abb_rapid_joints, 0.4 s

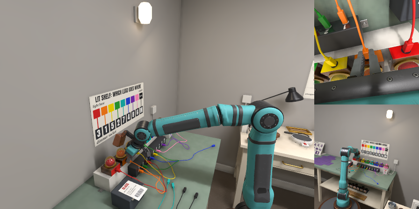R joints -33 0 107 -9 49 21, 647 344 113, 41 12 -90, -28 96 0, 12. Camera 6 829 681, 64 -71 -29, -74 -67 1
MoveAbsJ [-32.7,0.4,106.6,-9.4,48.9,21.3], vmax, fine, tool0;
g_MoveTo 11.8;

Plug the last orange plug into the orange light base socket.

MoveAbsJ [-32.7,0.9,106.3,-10.0,48.2,21.7], vmax, fine, tool0;
g_MoveTo 0.0;
